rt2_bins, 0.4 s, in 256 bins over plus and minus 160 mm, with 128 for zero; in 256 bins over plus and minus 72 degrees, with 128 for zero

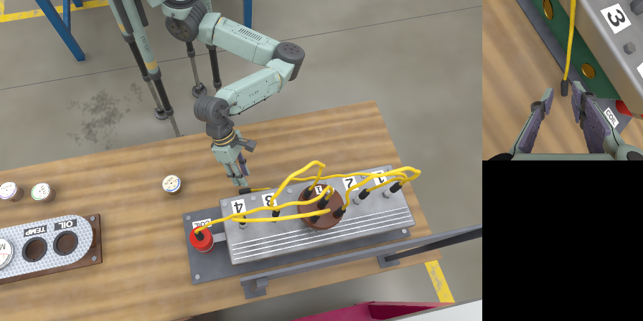R 753 -143 82, 51 2 -86, 51 -81 28, 32. Base. Camera 1036 -333 1022, -32 21 -92, 57 82 -1

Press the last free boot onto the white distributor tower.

0 128 124 124 127 129 128 187 128 128 128
